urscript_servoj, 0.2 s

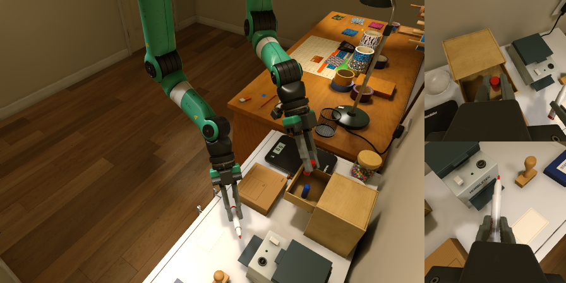R joints 9 -9 81 -24 -37 53, 331 -311 79, 54 -33 -77, -68 -71 -17, 15. L joints -42 26 66 -13 -51 32, 443 -139 210, 60 -30 -74, -30 -94 14, 16. Torso joints 559. Base. Camera 539 -670 752, -45 56 -69, 78 62 0
servoj([0.1511, -0.1505, 1.4091, -0.4240, -0.6491, 0.9329]) # right
rq_move(206) # right
servoj([-0.7304, 0.4490, 1.1513, -0.2295, -0.8896, 0.5579]) # left
rq_move(204) # left
set_torso([0.559])
set_base([0.000, 0.000, 0.0000])

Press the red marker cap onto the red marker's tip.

servoj([0.1441, -0.2263, 1.4119, -0.5506, -0.4270, 0.8956]) # right
rq_move(255) # right
servoj([-0.7089, 0.4540, 1.1751, -0.0936, -0.8965, 0.4764]) # left
rq_move(255) # left
